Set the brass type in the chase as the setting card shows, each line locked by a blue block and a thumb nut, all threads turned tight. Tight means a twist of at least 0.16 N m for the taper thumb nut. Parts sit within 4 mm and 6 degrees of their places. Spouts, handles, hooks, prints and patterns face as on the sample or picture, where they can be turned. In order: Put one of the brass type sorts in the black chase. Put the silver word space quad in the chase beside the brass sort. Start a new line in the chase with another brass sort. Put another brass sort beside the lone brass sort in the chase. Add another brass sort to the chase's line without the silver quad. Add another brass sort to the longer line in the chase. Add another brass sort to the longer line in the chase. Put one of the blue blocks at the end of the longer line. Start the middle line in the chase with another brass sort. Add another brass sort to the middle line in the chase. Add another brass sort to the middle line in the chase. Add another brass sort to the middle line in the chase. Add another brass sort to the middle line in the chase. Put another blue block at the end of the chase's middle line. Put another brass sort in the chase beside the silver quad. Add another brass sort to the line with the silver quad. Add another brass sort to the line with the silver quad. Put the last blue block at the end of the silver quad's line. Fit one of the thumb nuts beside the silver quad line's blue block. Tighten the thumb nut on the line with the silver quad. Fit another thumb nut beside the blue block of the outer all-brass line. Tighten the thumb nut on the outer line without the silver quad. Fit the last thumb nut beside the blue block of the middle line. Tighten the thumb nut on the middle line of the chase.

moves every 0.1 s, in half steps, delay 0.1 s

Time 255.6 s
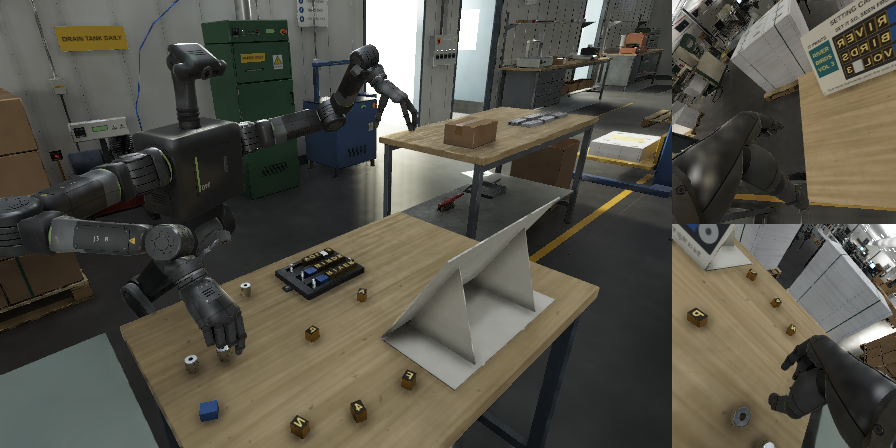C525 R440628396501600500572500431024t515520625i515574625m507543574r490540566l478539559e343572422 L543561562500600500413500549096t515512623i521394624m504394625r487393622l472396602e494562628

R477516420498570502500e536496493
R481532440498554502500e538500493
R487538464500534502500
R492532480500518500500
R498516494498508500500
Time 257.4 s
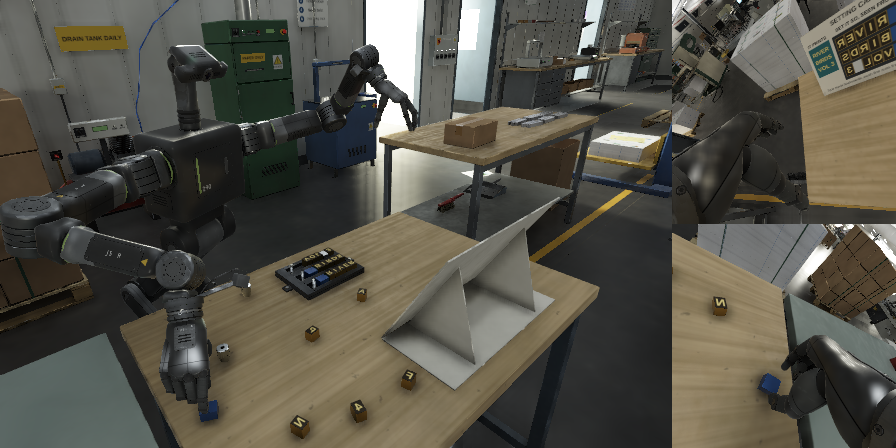C525 R434638376500600500521500402022t515521625i515573626m507543574r490540566l478539559e353572420 L543561562500600500413500549096t515512623i521394624m504394625r487393622l472396602e495563627

R498526500t500505500i500494500
R498514502t500505500i500494500
Rt499502500i500494500
Rt500501499i500498499
Rt500507498i501493498m500500499r500500499
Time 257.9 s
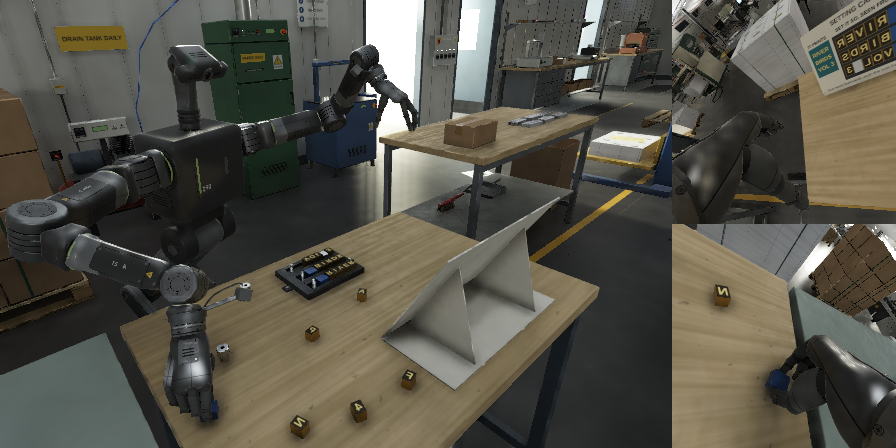C525 R434644376500600501520501402012t515527625i515566626m507543574r490540566l478539559e355574419 L543561562500600500413500549096t515512623i521394624m504394625r487393622l472396602e495563627

Rt501513497i502489497m500500497r500500497l501500497
Rt501515496i502486496
Rm500500497r500500497
Rt502515496i502486496m500500497r500500497l501501498
R498494502m500500497l501501498
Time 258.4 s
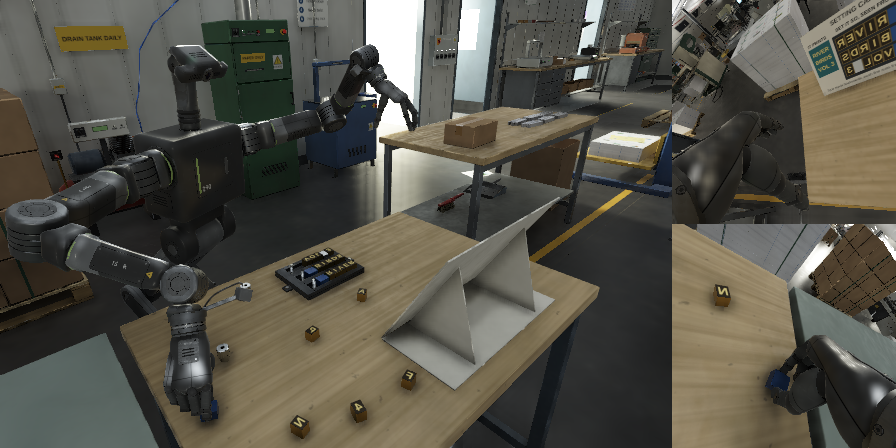C525 R434644376500600501520501402010t515528624i515564625m507543571r490540563l479539556e355574419 L543561562500600500413500549096t515512623i521394624m504394625r487393622l472396602e495563627

R498482502m500500497r500500497l500501498
R500468504
R502452512500492500500t501514496m500500497r500501497l500500498
R506440524500480500500
R511440542500464500500m500500497r500501498l500501498
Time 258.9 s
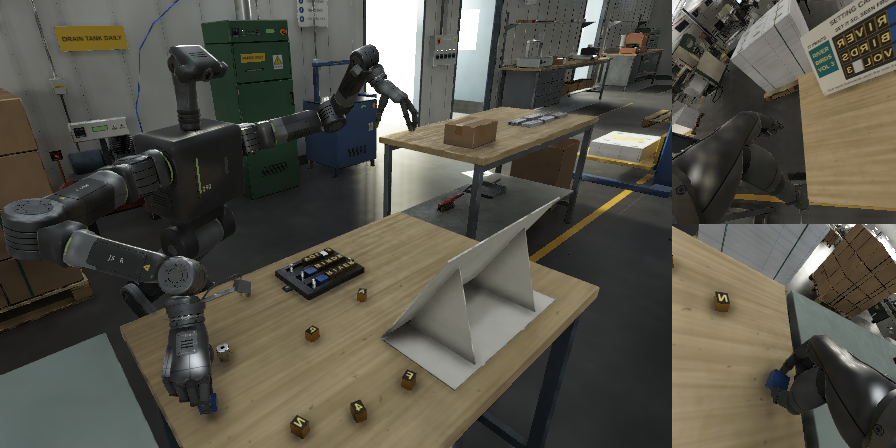C525 R435639377500600501522501403010t515528624i515564625m507543567r490540559l479540553e353573420 L543561562500600500413500549096t515512623i521394624m504394625r487393622l472396602e495563627

R515450562500448500500
R521468580500432500500
R524486590500422498500m500501499r500501499l500501499e468496505
R524494596500418498500
R524496598500418500500
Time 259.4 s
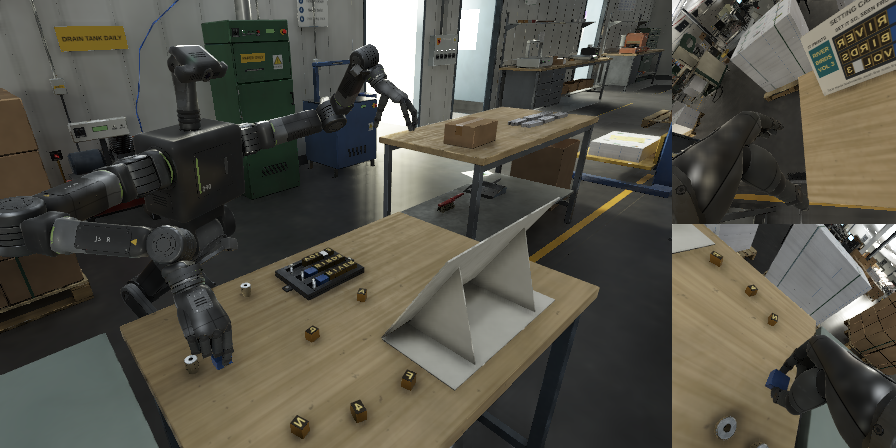C525 R439629394500600500568500427010t515529624i515564625m507544564r490542557l478541551e344572421 L543561562500600500413500549096t515512623i521394624m504394625r487393622l472396602e495563627

R524498598502416500500
R526498596502416500500
R526498596502416498500
R526498598502416498500
R526498596502416500500
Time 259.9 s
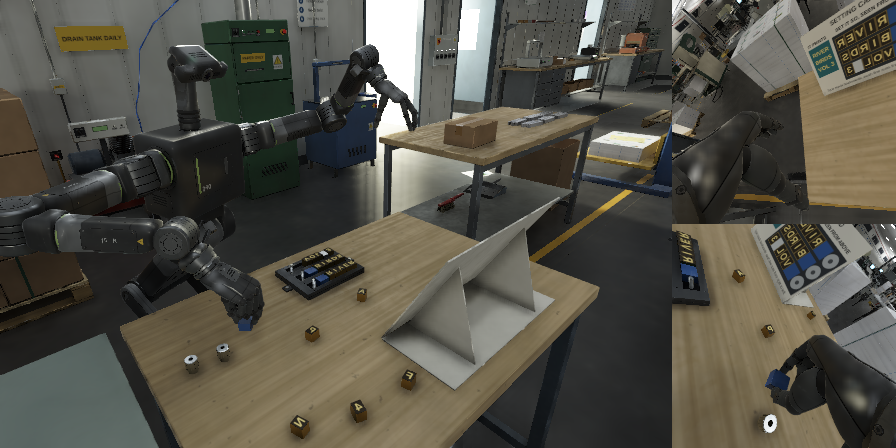C525 R446629420500600500600500495011t515529624i515564625m507544563r490542556l478542551e345572421 L543561562500600500413500549096t515512623i521394624m504394625r487393622l472396602e495563627

R526498598502418500500e560492489
R526498598502418500500e568494491
R524498596500416500500e582494495
R524496598502416500500
R524498598502416500500
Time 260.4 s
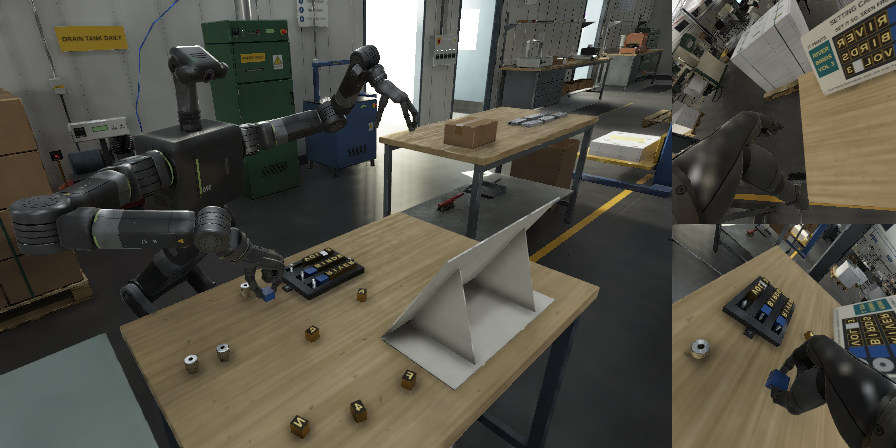C525 R454629446500600500575500566011t515529624i515564625m507544563r490542556l478542551e362570419 L543561562500600500413500549096t515512623i521394624m504394625r487393622l472396602e495563627

R524502596500416500500
R526498594500416498500e614504520
R524496594500418500500e615500530
R522496594500418500500e619504542
R522496594502420500500e617504554
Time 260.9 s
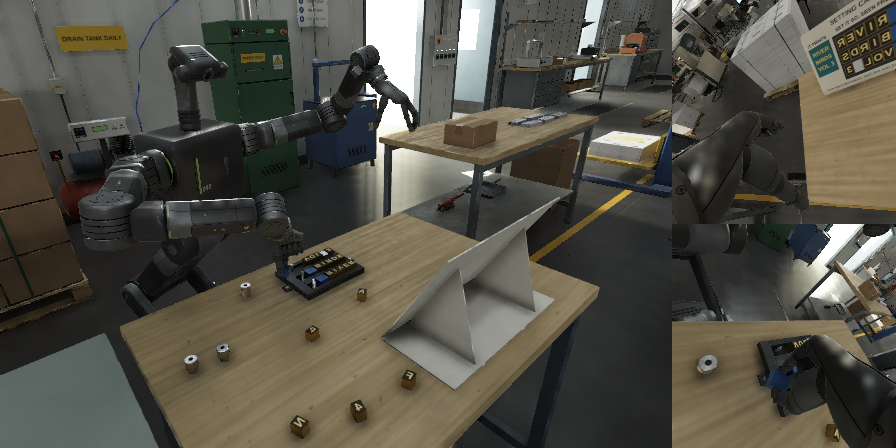C525 R461629472499600500506500600011t515529624i515564625m507544563r490542556l478542551e391572423 L543561562500600500413500549096t515512623i521394624m504394625r487393622l472396602e495563627

R522500590502424500500e613506564
R519510576500434500500e595510564
R515520560500446500500e577514559
R507526538500466498500
R502526520500482498500
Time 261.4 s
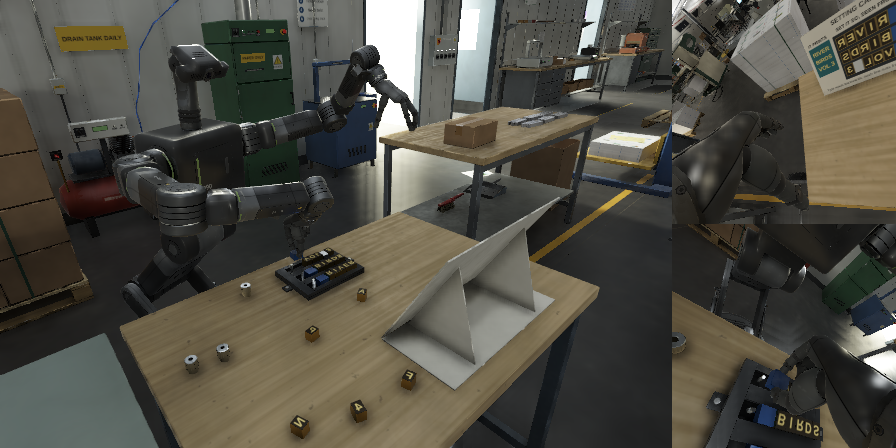C525 R467631494499600500444499583011t515529624i515564625m507544563r490542556l478542551e418574439 L543561562500600500413500549096t515512623i521394624m504394625r487393622l472396602e494563627

R500516504
R498504500500498500500
hold
hold
R498496500
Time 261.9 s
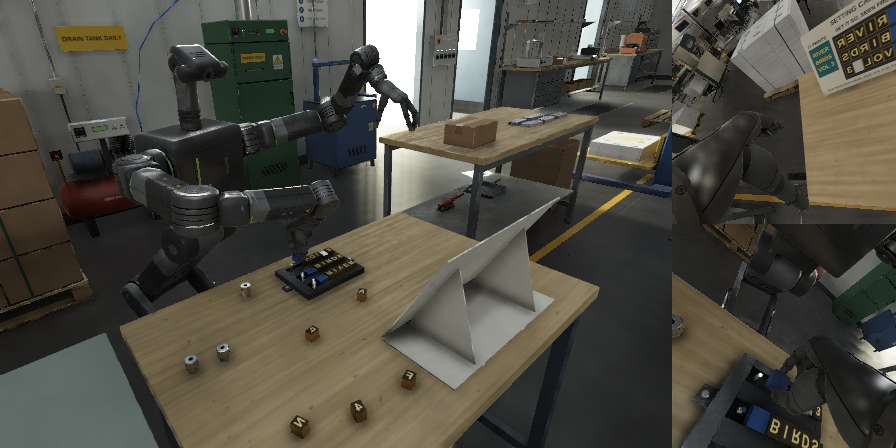C525 R468635496499600500437499578011t515529624i515564625m507544563r490542556l478542551e421576442 L543561562500600500413500549096t515512623i521394624m504394625r487393622l472396602e495563627

hold
R496496498
hold
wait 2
R496500498
R496504500
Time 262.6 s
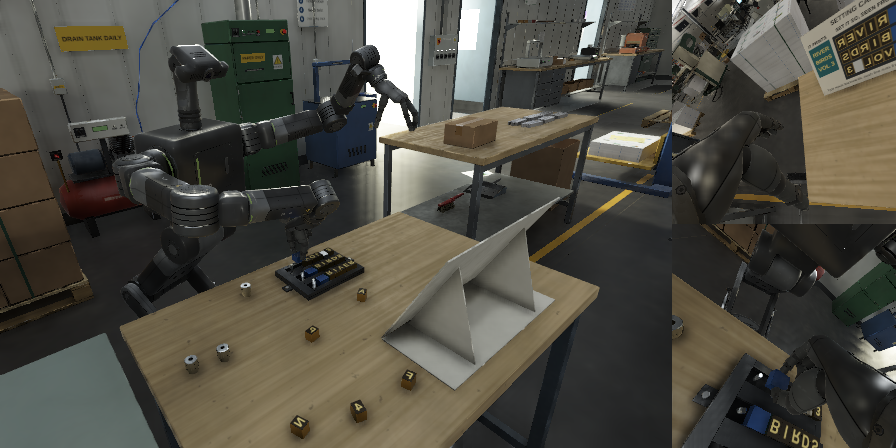C525 R468635496499600500438500578011t515529624i515564625m507544563r490542556l478542551e421576441 L543561562500600500413500549096t515512623i521394624m504394625r487393622l472396602e494563627

R496512500
R498520500
R498522500
R500518502
R500514502
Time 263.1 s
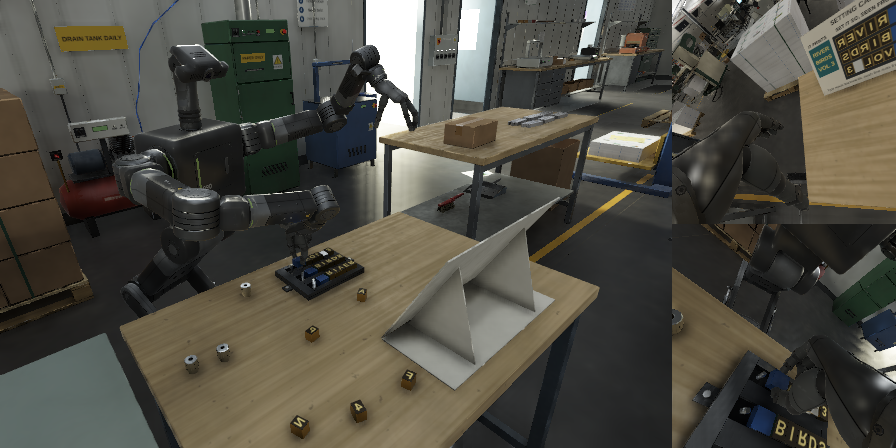C525 R467639496499600500438499578011t515529624i515564625m507544563r490542556l478542551e421579442 L543561562500600500413500549096t515512623i521394624m504394625r487393622l472396602e494563627

R498510500
hold
hold
R498498500
hold
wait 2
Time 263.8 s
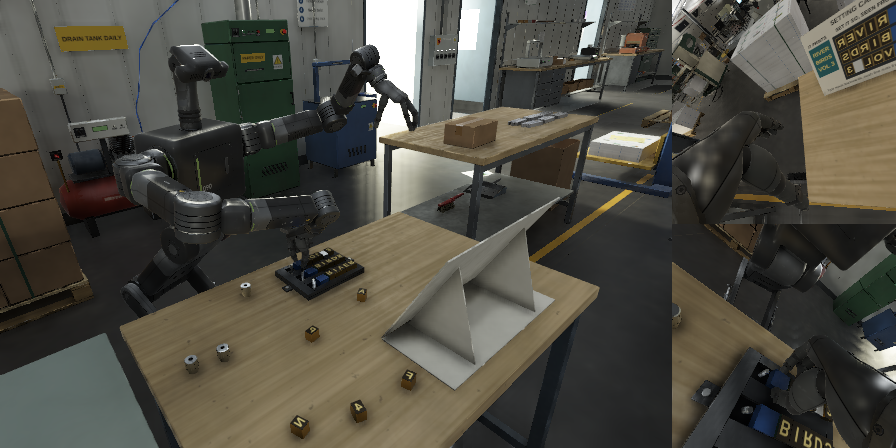C525 R468642497499600500438499578011t515528624i515564625m507544563r490542556l478542551e421580442 L543561562500600500413500549096t515512623i521394624m504394625r487393622l472396602e494563627

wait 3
Rt501507498i501493498
Rt500501500i500499500
Rt500499500i500501500
Rt500499500i500502500
Rt500498500i500502500
R498496500t500498500i500503500
R498490500t500493500i500509500m500499504r500500503l501498502
R498480498t500494500i500507500m500500506r500499504l500499503e498486498
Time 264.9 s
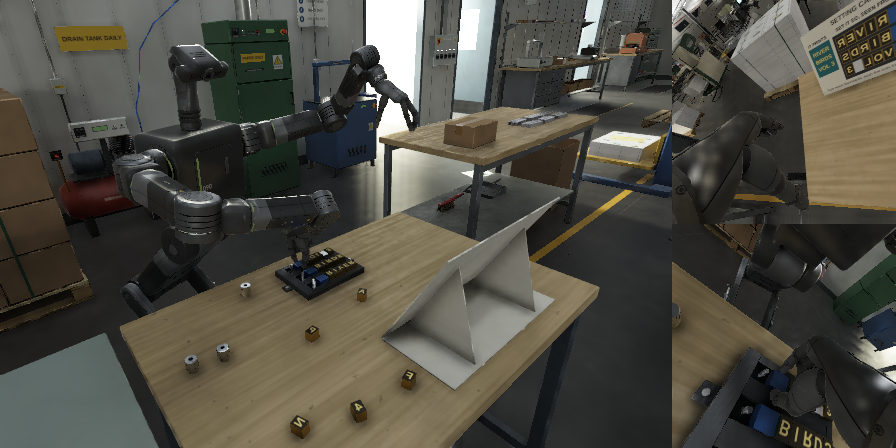C525 R468642497499600500438499578015t515525624i515567626m507544563r490542556l478542551e422580442 L543561562500600500413500549096t515512623i521394624m504394625r487393622l472396602e495563627

R496468498t500496500m499500507r500497505l501498506e496478496
R496460500m499500506r500499505l500500504e496478496
R498462500m500500505r500500504l500500502e498482498
R498472500m500500502r500501503l500500502e496486498
R498484500m500500502r500500502
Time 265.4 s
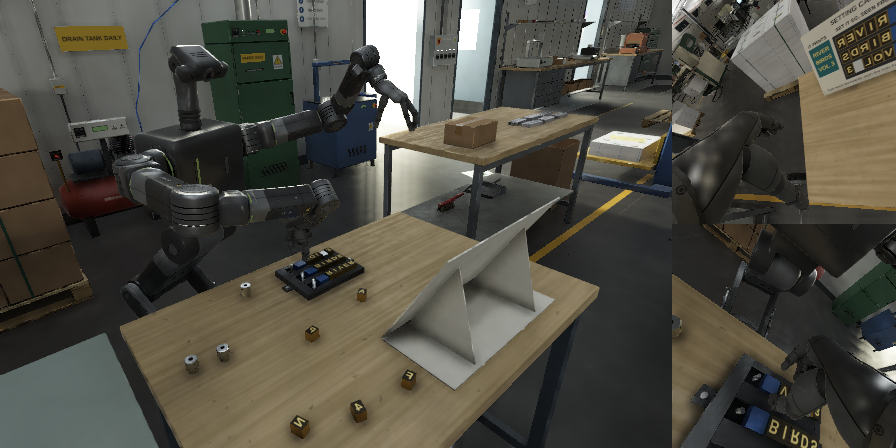C525 R468634497500600500438500578024t515520624i515574626m506544572r490540563l478540557e421575442 L543561562500600500413500549096t515512623i521394624m504394625r487393622l472396602e495563627

Rr500500502
Rl500500501
Ri500499500
hold
R496498498500502498500t500497501i500504501m500500504
Rt500487501i502513501m499504521
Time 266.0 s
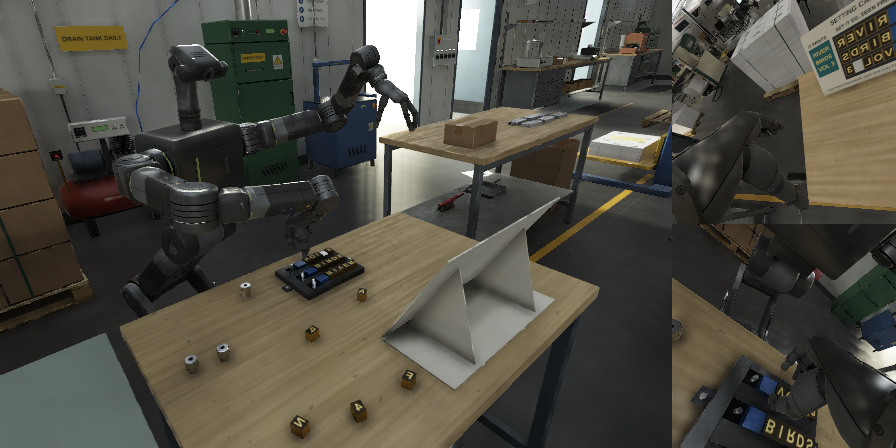C525 R468632497499600500438500578024t515519624i515574626m506543574r490541566l478540559e421574442 L543561562500600500413500549096t515512623i521394624m504394625r487393622l472396602e494563627

R498498498500500500500t500477500i506525500m498525542l501499501
R498498500t500474498i506525498m499549544
Rt500481497i506515498m501556527
Rt500490498i504507498m502535507
Ri502503499m501518500
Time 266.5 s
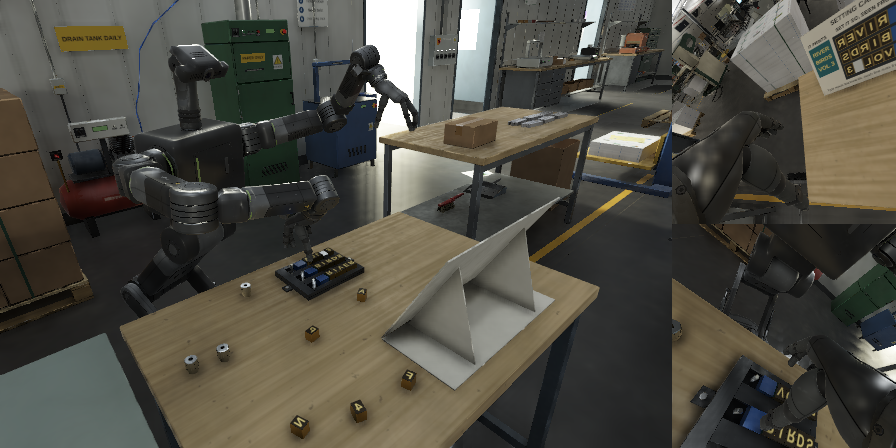C525 R468632497500600500438500578094t515490623i522603625m505596626r490540566l479539560e421574441 L543561562500600500413500549096t515512623i521394624m504394625r487393622l472396602e494563627

hold
hold
hold
R490494492t500506501i500496501m500499500
R478490482500496500500t500512501i500489501m500493500
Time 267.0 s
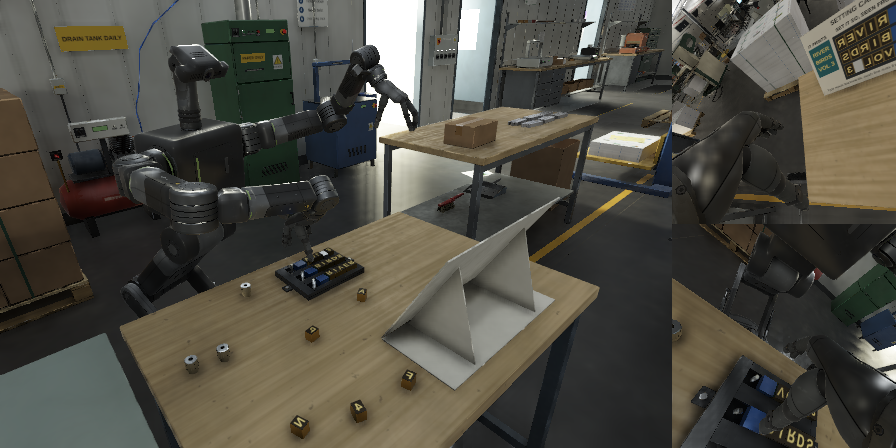C525 R467632496499600500438500578096t515489623i524605625m506606625r490540566l479539560e420574441 L543561562500600500413500549096t515512623i521394624m504394625r487393622l472396602e494563627

R461490467500494498500t500515501i500485501m500488500
R443494455500492498500t500513500i500488500m500488500
R425498441500488500500t500513500i500489500m500488500e437494453
R415498432500486500500t500514500i500489500m500488500e425492451
R413498430500488500500t500508500i500488500m500488500e417494452
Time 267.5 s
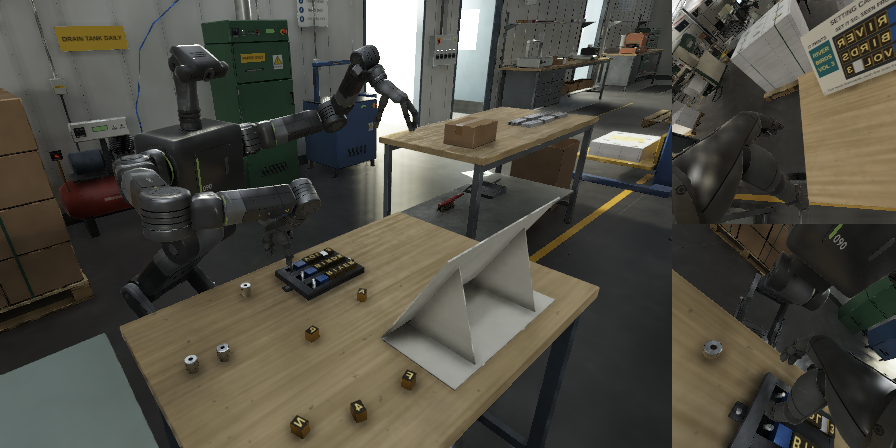C525 R453631485500600500432500573063t515509624i524586626m506589625r490540566l479539560e410573433 L543561562500600500413500549096t515512623i521394624m504394625r487393622l472396602e495563627

R417500432500488500500t500505500i500490500m500488500e419498461
R429508443500488502500t500503500i500495500m500495500e433502471
R445514455500492502500i500497500m501495500
R466520473500494502500t500503500i500499500m501496500
R482520486t500501500i500498500m500498500
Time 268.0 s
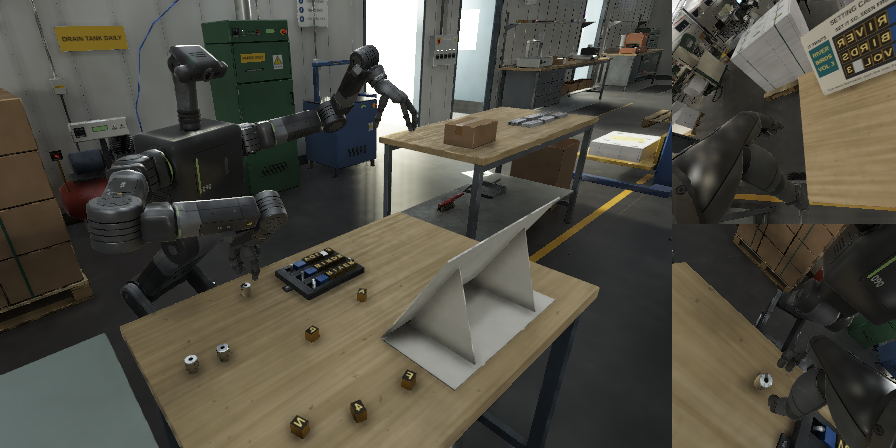C525 R435633470501600500425500567043t515518624i524574626m506576626r490540566l479539560e390573423 L543561562500600500413500549096t515512623i521394624m504394625r487393622l472396602e495563627

R492512494t500507499i500496499m500496499r500500498l500500498
R496504498t500501500i500499500m500499500r499500500l499500500
Ri500502500l500500501
Rm500501500r500500501l500500501
R498500502t500502500i500497500m500497500
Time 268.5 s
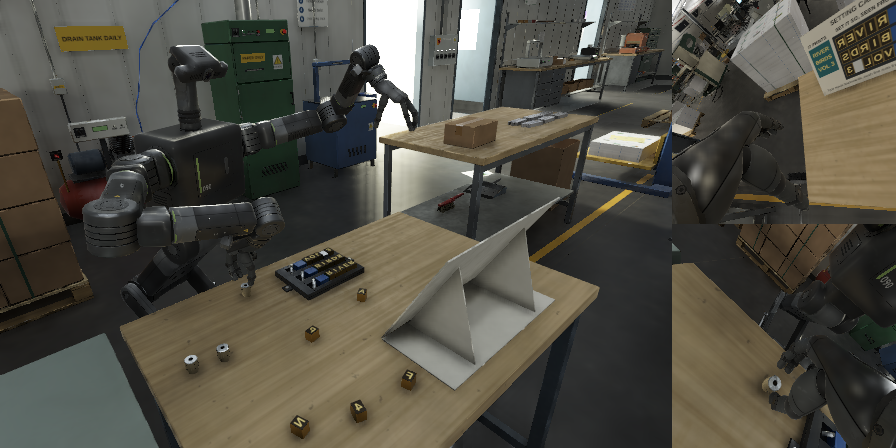C525 R434636469500600500425500566038t515520624i524574625m507573625r490540566l479539560e388575422 L543561562500600500413500549096t515512623i521394624m504394625r487393622l472396602e495563627

R500512502t500505500i500495500m500495500
R500524502i500495500m500495500
R500526502t500504500i500495500m500495500
R498522500t500504500i500495500m500495500
R498512500t500504500i500495500m500495500
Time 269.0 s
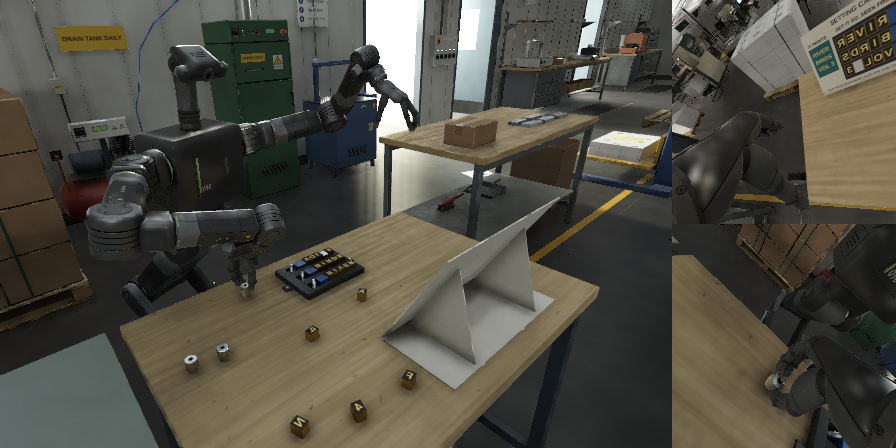C525 R434641469500600500425500566025t515526624i524566625m506566625r490540566l478539560e389578423 L543561562500600500413500549096t515512623i521394624m504394625r487393622l472396602e495563627

Rt500504500i500495500m500495500
Rt500504500i500495500m500499500
Rt500502499i500499499m500499499
Rt500508498i499498499m500497498r500500498l500500498
R498500500t501513496i499495498m499494497r500500497l501500497
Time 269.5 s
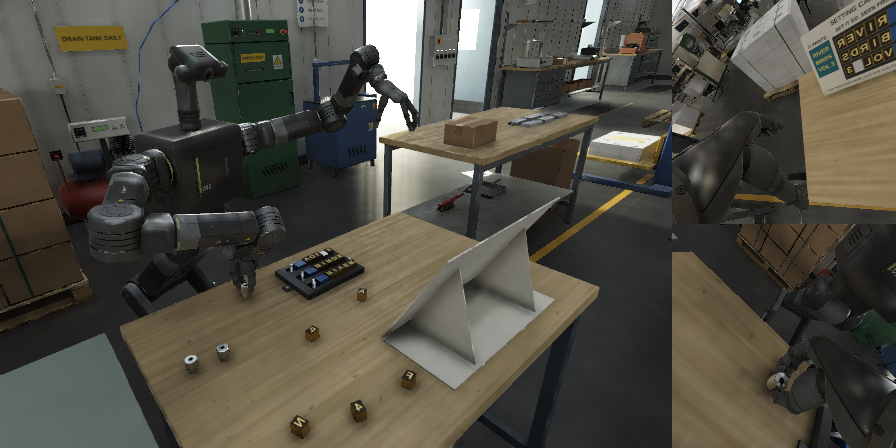C525 R434642469500600500425500566020t515528624i524563625m507563625r490540566l478539560e389578423 L543561562500600500413500549096t515512623i521394624m504394625r487393622l472396602e495563627

Rt501512497
Ri499494498m500494498r500500497l501501497
R498496500t501511497r500500497
R498484500t501512497i499494498r500500497l500500498
R500470502r500500497l500500498e502482500
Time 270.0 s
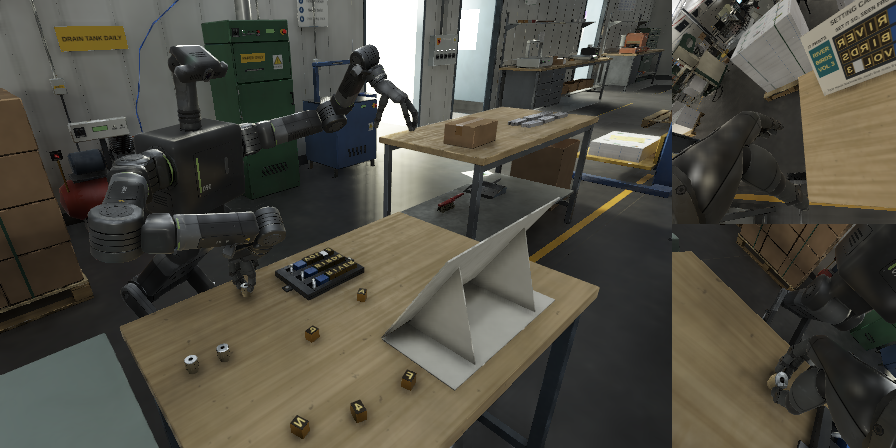C525 R434642469500600500425500566018t515529624i524562625m506563625r490540561l479540555e389578423 L543561562500600500413500549096t515512623i521394624m504394625r487393622l472396602e495563627

R510452510500494498500l500500498e514474504
R522442520500488500500t501513496i499493498m499494498r500501497l500501498e536474513
R541446537500476500500l500501498e568478527
R561460551500466500500e591482542
R579478565500458500500r499501499l500501499e613490562
